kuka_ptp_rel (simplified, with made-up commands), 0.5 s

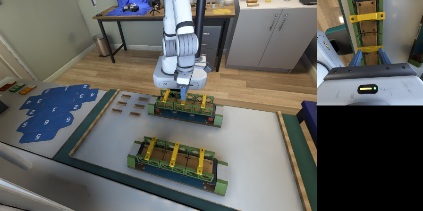R joints -15 5 130 0 44 -67, 411 94 143, 1 0 -100, 99 -13 1, 51. Torso joints 378. Camera 926 112 599, -67 -19 -72, -18 98 -10

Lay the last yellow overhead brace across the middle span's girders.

PTP_REL {A1 0.01, A2 -2.41, A3 -1.14, A4 0.01, A5 3.44, A6 -0.03}
GRIP(90.9)
